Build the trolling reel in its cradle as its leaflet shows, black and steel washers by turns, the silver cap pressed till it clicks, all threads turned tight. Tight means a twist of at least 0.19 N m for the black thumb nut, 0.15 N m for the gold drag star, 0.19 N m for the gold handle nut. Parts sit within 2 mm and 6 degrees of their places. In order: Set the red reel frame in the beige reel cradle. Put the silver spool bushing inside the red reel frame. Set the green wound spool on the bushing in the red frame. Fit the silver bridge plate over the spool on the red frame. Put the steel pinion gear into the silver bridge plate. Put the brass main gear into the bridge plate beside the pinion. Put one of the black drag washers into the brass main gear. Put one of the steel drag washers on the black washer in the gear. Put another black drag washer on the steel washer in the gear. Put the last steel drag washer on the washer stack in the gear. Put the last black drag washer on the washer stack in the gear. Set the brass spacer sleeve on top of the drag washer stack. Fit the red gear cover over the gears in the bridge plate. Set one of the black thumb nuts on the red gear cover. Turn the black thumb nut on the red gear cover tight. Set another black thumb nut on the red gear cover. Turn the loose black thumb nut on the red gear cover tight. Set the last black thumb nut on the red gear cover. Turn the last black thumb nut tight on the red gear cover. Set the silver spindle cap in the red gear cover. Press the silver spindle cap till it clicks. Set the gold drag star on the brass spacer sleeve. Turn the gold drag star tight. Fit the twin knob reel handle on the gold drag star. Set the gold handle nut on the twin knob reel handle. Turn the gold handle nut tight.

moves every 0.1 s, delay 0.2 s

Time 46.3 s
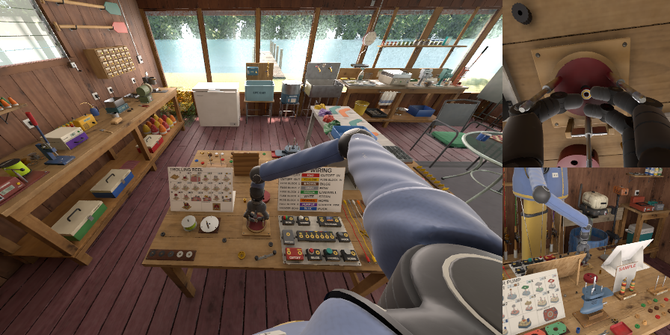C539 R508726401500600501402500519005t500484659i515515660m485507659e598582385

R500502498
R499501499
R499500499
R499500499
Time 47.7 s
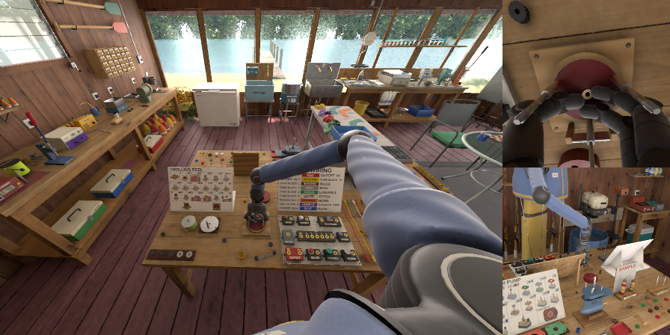C539 R509729400500600501402500519000t500486658i515517662m485499655e598583384

Rt500496501i500501499m500507503
R499497499t500495501i500503499m500507502
Rt500491500i500508499m500516501
R500495498t500494500i500505499m500515501
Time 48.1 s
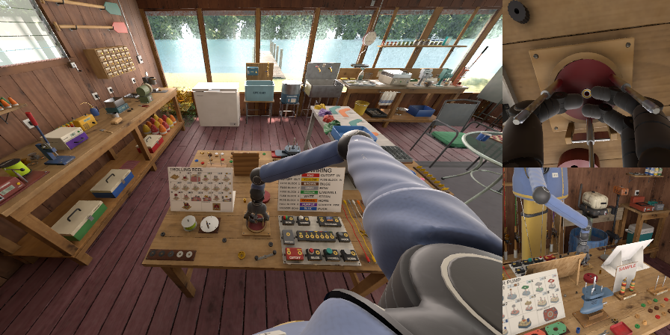C539 R508728401500600500402500519005t500483659i515517661m485505658e598583384

R500490498t500497500i500502500m500511502
R499482499
R499468499m500502501e504481502
R499455499
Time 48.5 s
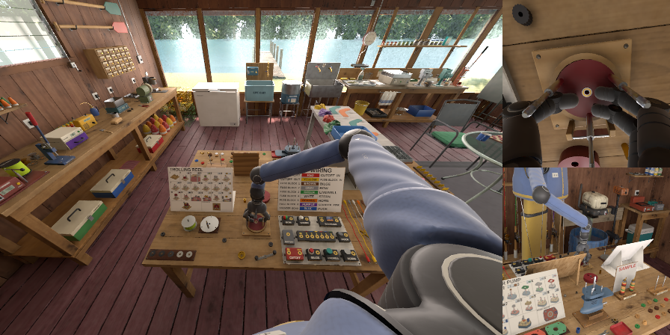C539 R508726400500600501402500519022t500476659i515522660m485520659e598582384

R499448500m500501500
R498452499t500497500i500503500m500504500
R489466498t500488500i500512499m500513500
R476482498t500485506i500520511m500520511e481493508
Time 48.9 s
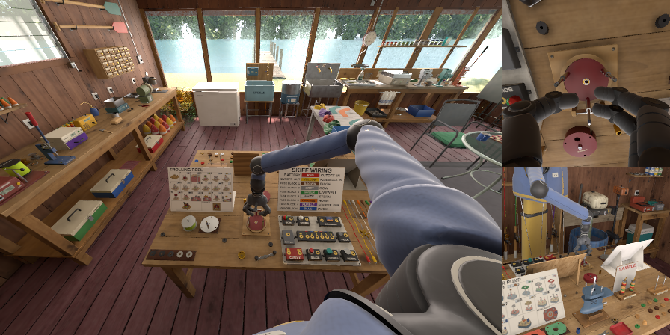C539 R508708400500600501402499519023t500476659i515522661m485521660e602573385

R457494497499502499500t500480516i500519516m500519516e459501514
R442497496499503499500t500476516i500522514m500522514e446505516
R434499494500505500500i500515507e442510514
R433498495501506500500i500510503m500510503e442511511
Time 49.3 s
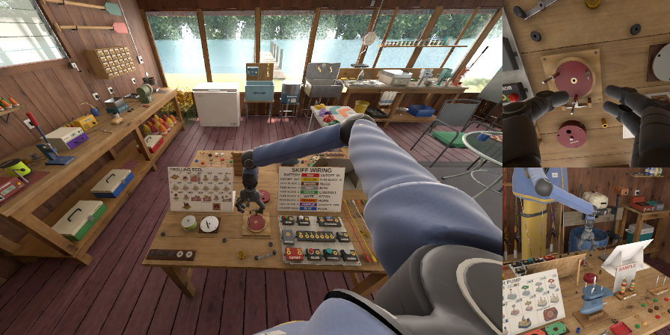C539 R496702400500600500402500521065t500456671i515544674m485543673e595569388

R434499494500508500500e439509509
R433499494500509500500
R433499495500510500500
R433499495501510500500
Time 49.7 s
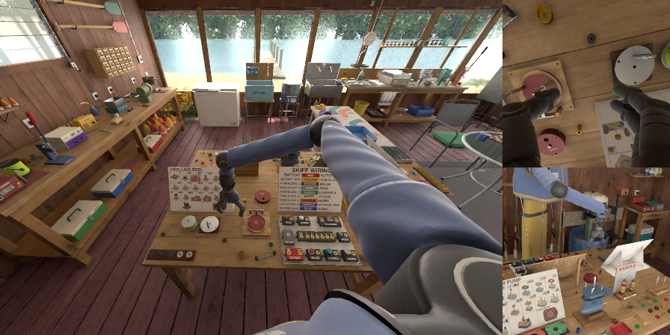C539 R469702398501600500405501530091t500442677i515556678m485556678e570572392

R433499495501510501500e439509497
R433499494501509501500e438508494
R433498494501508501500e437509491
R434499494501507500500e437508488
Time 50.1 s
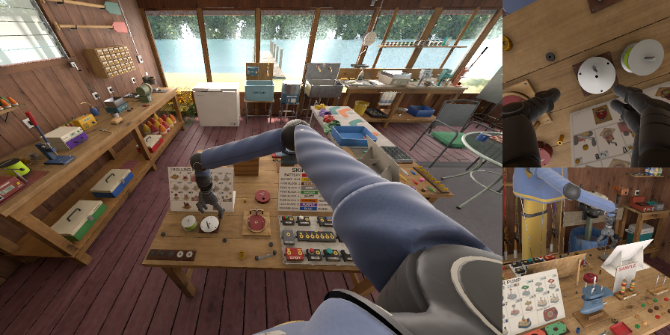C539 R441702396501600500410501544091t500443676i515556678m485556678e544577392

R436503495501505500500e438510484
R442507495500503501500e443510483
R459511496e458511485
R477512498
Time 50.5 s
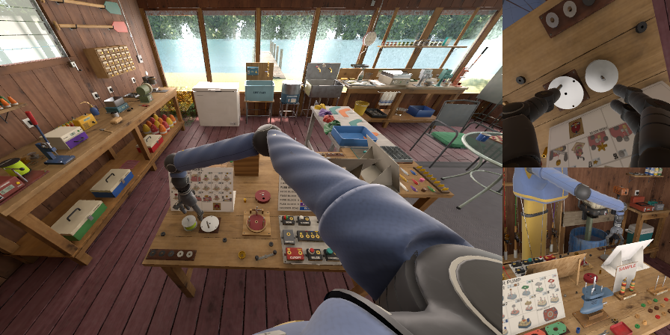C539 R414703394501600499414501552091t500443676i515556678m485556678e518580387

R491507499
hold
R500499499501500500500
hold
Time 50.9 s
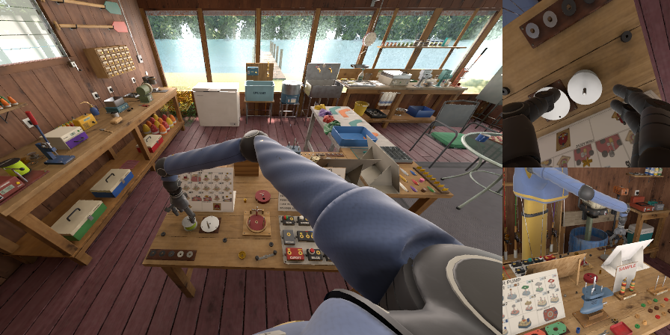C539 R406707393500600499415501552091t500443676i515556678m485556678e506583382

R499499498
hold
hold
hold
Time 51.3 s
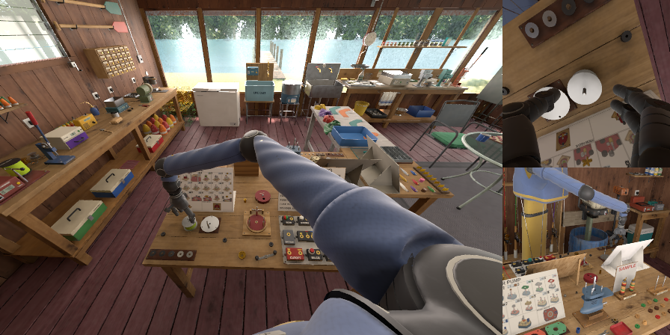C539 R405707393500600500415501552091t500443676i515556678m485556678e505583382

hold
R503506500
R505514500
R505523500
R501527499
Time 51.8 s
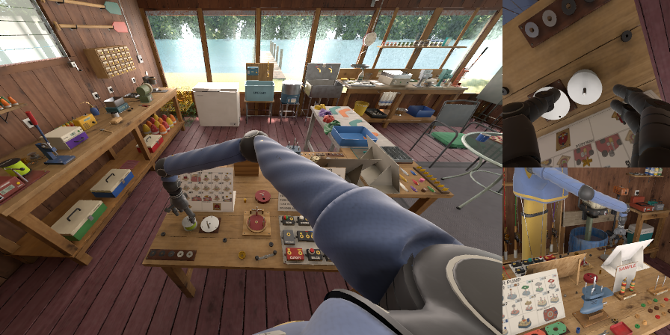C539 R406708393500600500415500552091t500443676i515556678m485556678e506583382

R499529498
R500527498
R500520499
R500514498501500501500t500505500i500496500m500496500e496508496
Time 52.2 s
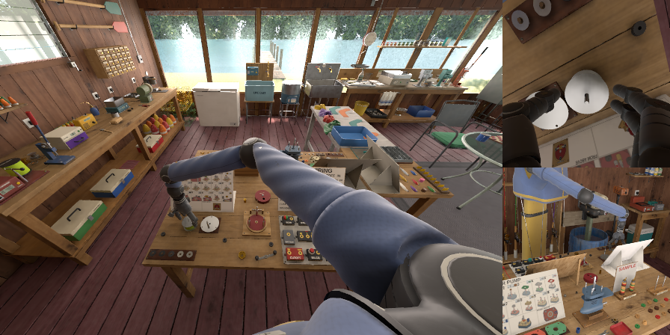C539 R407719394501600499415501552091t500443676i515556678m485556678e505591380

R500507499t500512496i500489498m500488497
R500502499t500512495i500488497m500488496
Rt500511490i500488490m500488489
Rt500507492i500488485m500493493
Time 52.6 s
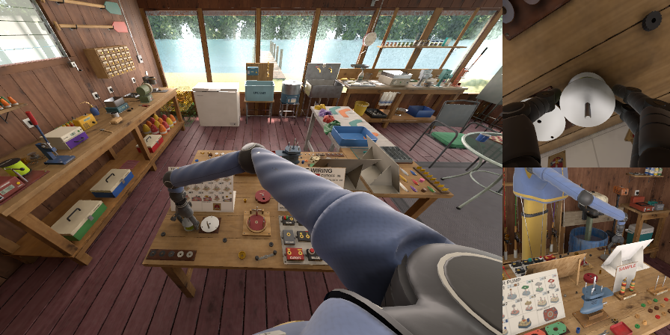C539 R407726394500600500415500552081t500448676i515552678m485552677e504594378

Rt500505492i500496492m500497495
Rt500506500i500500503m500497501
Rt500513501i500494505m500490500
Rt500521498i500484501m500483497
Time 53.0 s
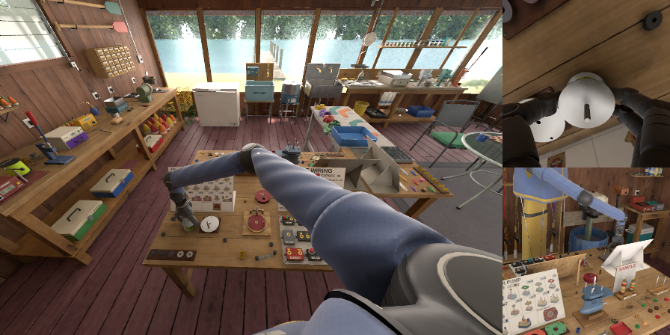C539 R407727394500600500415500552060t500457666i515539665m485541669e504594378

Rt500523494i500481496m500480495
Rt500524491i500482494m500480493
hold
Rt500524490
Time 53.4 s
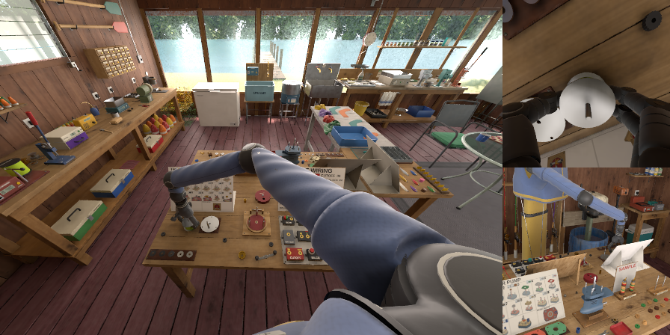C539 R407726394500600500415500552057t500460669i515539671m485540670e504594379

Rm500482494
hold
hold
R499491499
R500480499
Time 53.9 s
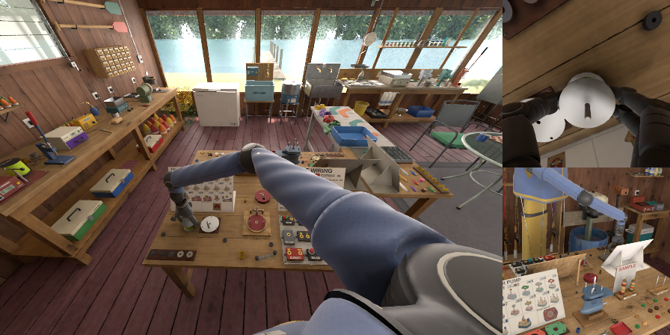C539 R407727394500600500415500552057t500460669i515539670m485540669e504594379

R503463499
R510450499
R528443500500499500500e533465520
R546443501499498499500
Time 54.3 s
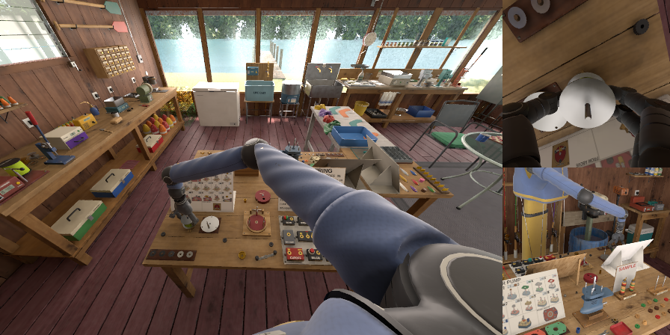C539 R408717394500600501415499552057t500460669i515539670m485540669e507590381

R561452502499497499500
R567463502499495499500e564473516
R569480501499493499500e560468512
R569491501499491499500e557472508
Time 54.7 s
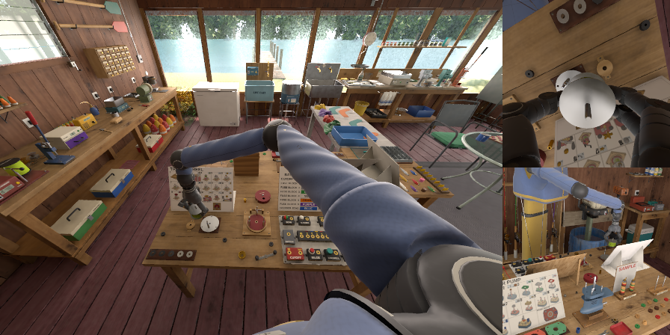C539 R428695395499600501413499549057t500460669i515539670m485540669e527576390

R569498500499490499500e560483504
R570499501499490499500e565493500
R571498501499490499500e564494497
R571498501499490499500e564492494
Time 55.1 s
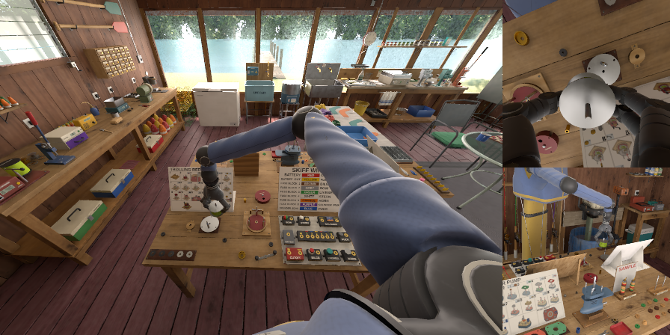C539 R456692396499600501407499537057t500460669i515539670m485540669e552565394

R570499501500492499500e563493491
R568498501500494499500e564496487
R566500500499495499500e565505483
R559500501499496500500e558503482
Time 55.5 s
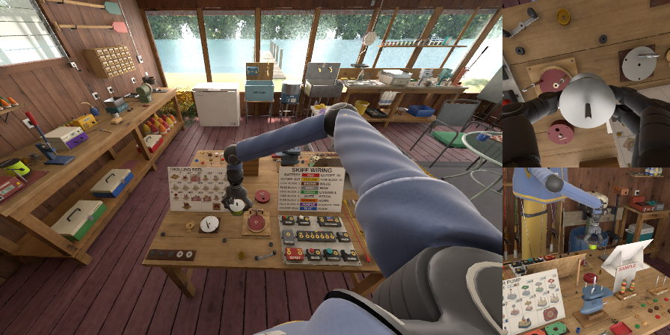C539 R485692397500600501403499525057t500460669i515539670m485540669e579561392

R544507500
R525507500500499499500
R509506499
R501501499
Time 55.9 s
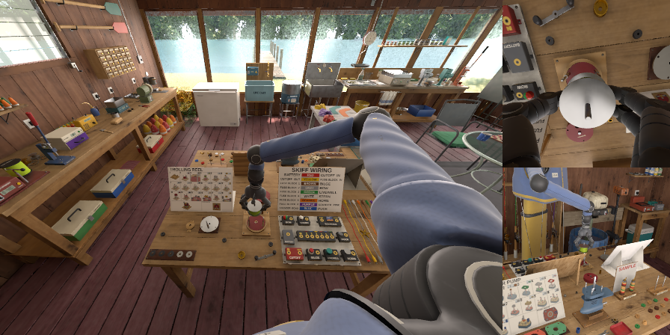C539 R507695398499600500402499521057t500460669i515539670m485540669e602562385

hold
hold
hold
R500508499500500501500
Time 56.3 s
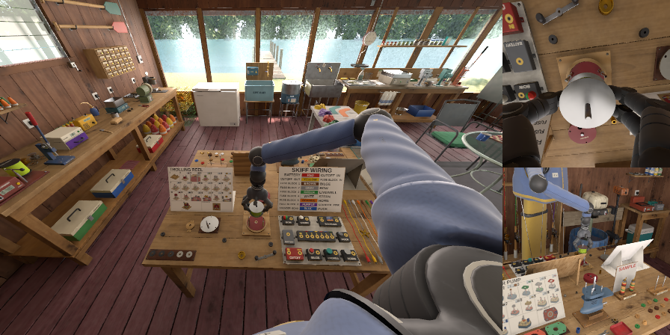C539 R509696398500600500402500520057t500460669i515539670m485540669e604563385

R500519499
R500530498500500501500
R499534499
R499535498e493521500
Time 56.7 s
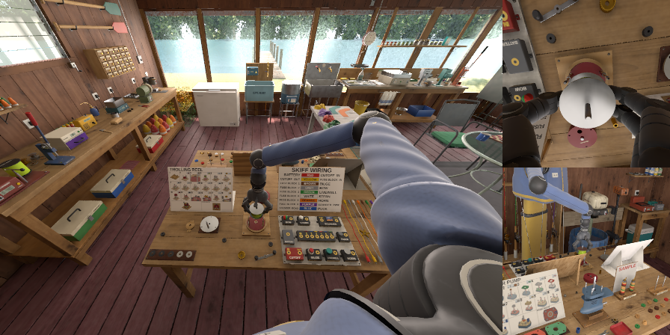C539 R508702398499600499402499520057t500460669i515539670m485540669e604566385

R500531499t500524490i500483496m500481495e493518500
R500523498e495512500
R500514498e498510499
R500506498
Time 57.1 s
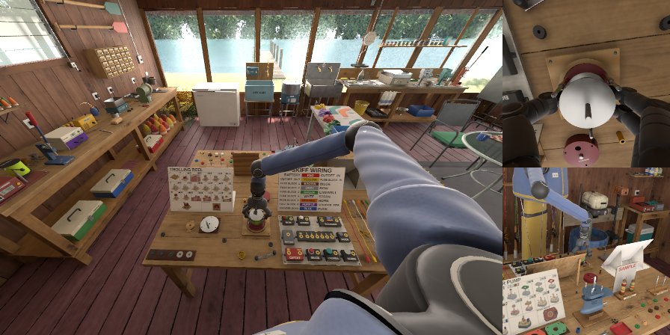C539 R509716398499600499402499520057t500460668i515539670m485540669e601574385

R500502498
R499499499
hold
hold
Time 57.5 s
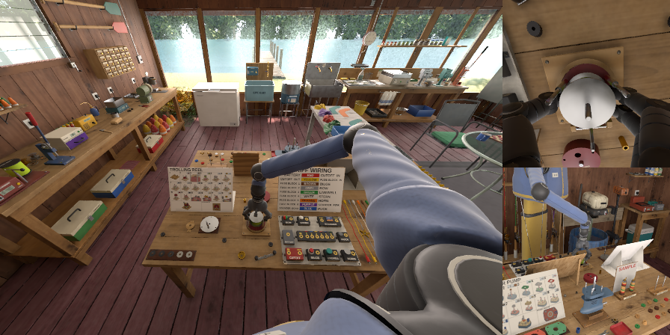C539 R509720398499600500402499520057t500460668i515539670m485540669e600577384

hold
R499498499
R498499499
R498501499
R499502499
R500503499
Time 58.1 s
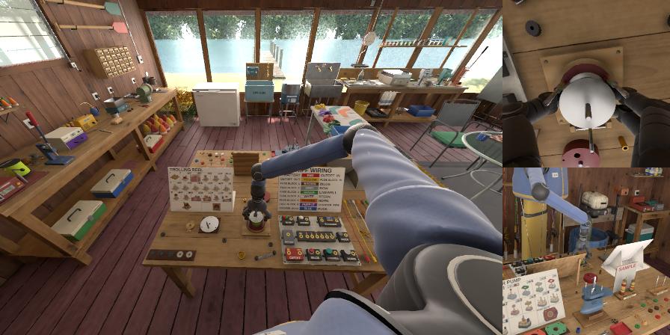C539 R508720398499600500402499520057t500460668i515539670m485540669e600577385

R500503499
R500504498
R499504498
R499502498
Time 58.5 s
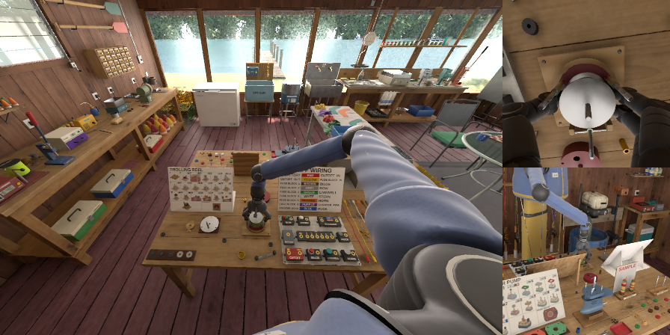C539 R508722398499600500402499520057t500460668i515539670m485540669e600578385

R500498499
R500498499
hold
hold
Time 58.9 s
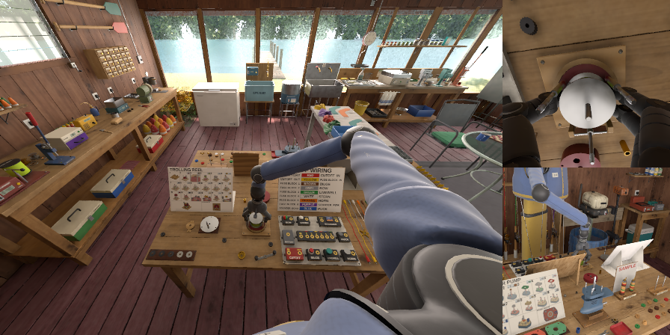C539 R508723398499600500402499520057t500460668i515539670m485540669e599579385

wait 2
R499497499t500521492i500486497m500484496
Rt500509497i500494499m500493499
Rt500500501i500500501m500500501
R500497498t500498503i500501503m500502503
Rt500499505i500502505m500502505
R500497499t500499506i500503506m500500505
R499497499t500491506i500511506m500509506
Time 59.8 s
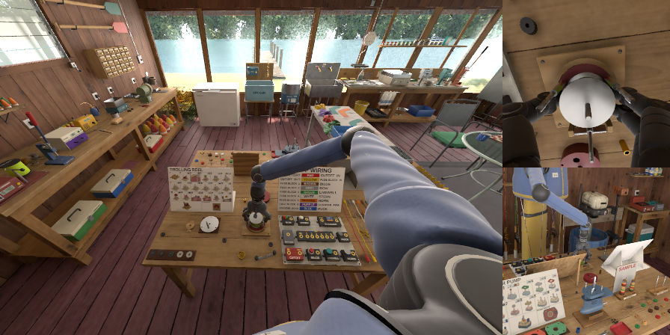C539 R508723398499600500402499520061t500458670i515541672m485542671e600579384

Rt500484504i500513503m500513504
R499497498
Rt500493499i500505499
R500497499t500499499
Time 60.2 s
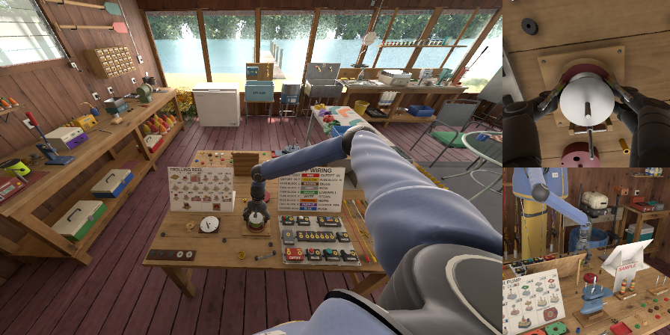C539 R508722398499600500402499520080t500448677i515551679m485551678e600579385

R500496499
R499491499
R499484499
R499470499
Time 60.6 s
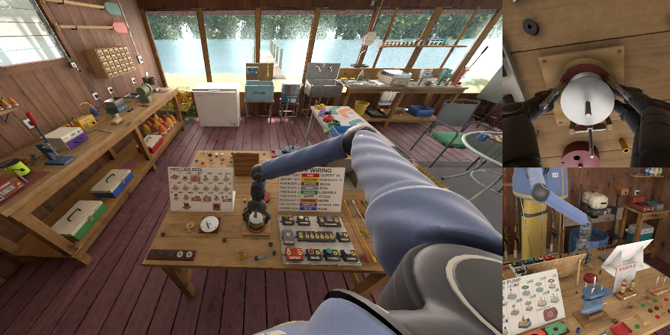C539 R508721398499600500402499520091t500442677i515556678m485556678e600578384

R499457499t500496500i500504500m500504500e509477500
R499452499t500488500i500513500m500513500e509474500
R497456499t500487500i500513500m500513500e506479500
R488471499e493487504
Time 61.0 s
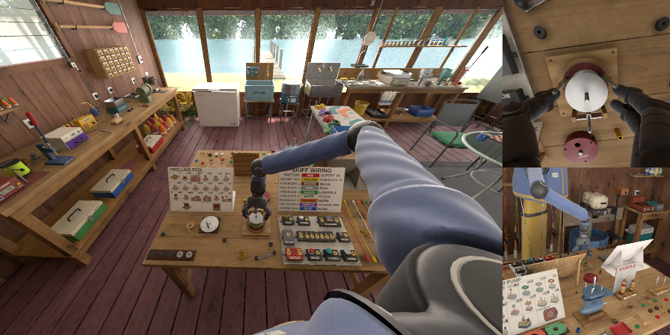C539 R508711398498600500402498520093t500442677i515557678m485557678e603572384

R476485498499499499500t500497500
R458495498499498499500
R444497499500497499500
R437499497500495499500e442506515
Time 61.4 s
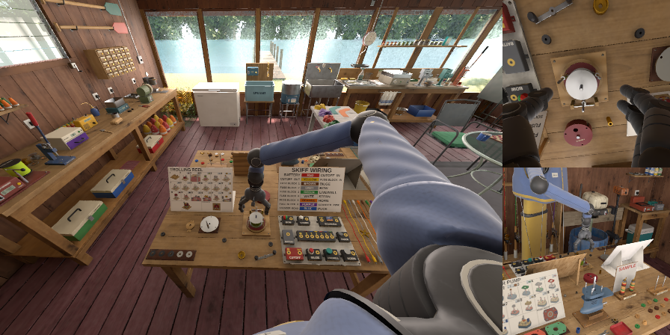C539 R503698398498600500402498520117t500429677i515569678m485569679e600565386

R436499497501494500500e440503513
R436498497501493500500e441503510
R436499497501493500500e440506507
R436497498501494500500e439505504
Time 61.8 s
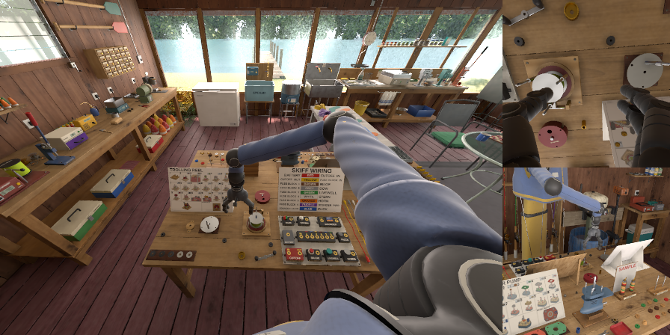C539 R479698397499600499401500514118t500429677i515569678m485569679e578568391

R437501497500495500500e438504502
R439508497500496500500
R445514497501496500500
R462514498
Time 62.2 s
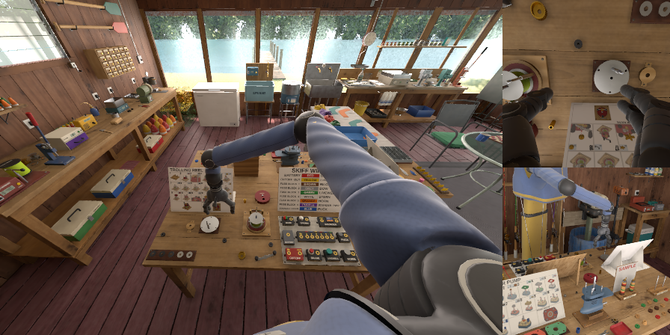C539 R453698397500600499400500505118t500429677i515569678m485569679e551569393

R479513498
R493507499
R498501499
hold
